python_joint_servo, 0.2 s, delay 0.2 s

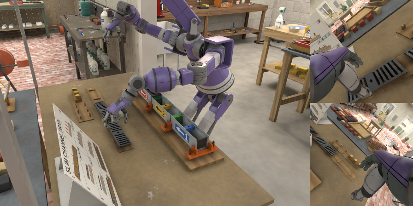R joints 142 72 -76 106 91 -89 25, 483 -315 317, 0 0 -100, 98 18 0, 71, tips 15 3 124, 24 89 126, 7 89 125, -10 40 66. L joints 118 37 -92 57 79 -52 20, 722 256 82, 0 0 -100, -100 10 0, 71, tips 15 -4 125, 24 -90 125, 6 -90 125, -10 -40 66. Torso joints 395. Base. Camera 1079 1213 728, -45 -76 -47, -86 51 0
right.servo_j([2.478, 1.258, -1.323, 1.846, 1.595, -1.555, 0.436])
right.gripper.move(0.071)
right.move_thumb(0.015, 0.003, 0.124)
right.move_index(0.024, 0.089, 0.126)
right.move_middle(0.007, 0.089, 0.125)
right.move_ring(-0.010, 0.040, 0.066)
left.servo_j([2.057, 0.639, -1.608, 1.002, 1.378, -0.902, 0.342])
left.gripper.move(0.071)
left.move_thumb(0.015, -0.004, 0.125)
left.move_index(0.024, -0.090, 0.125)
left.move_middle(0.006, -0.090, 0.125)
left.move_ring(-0.010, -0.040, 0.066)
torso.move(0.395)
base.move(0.000, 0.000, 0.000)

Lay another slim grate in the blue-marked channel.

right.servo_j([2.480, 1.257, -1.321, 1.845, 1.597, -1.557, 0.436])
right.move_index(0.024, 0.090, 0.126)
right.move_middle(0.007, 0.090, 0.125)
right.move_ring(-0.010, 0.040, 0.065)
left.servo_j([2.016, 0.629, -1.655, 0.985, 1.391, -0.825, 0.353])
left.move_thumb(0.015, -0.003, 0.125)
left.move_ring(-0.010, -0.041, 0.066)
torso.move(0.394)
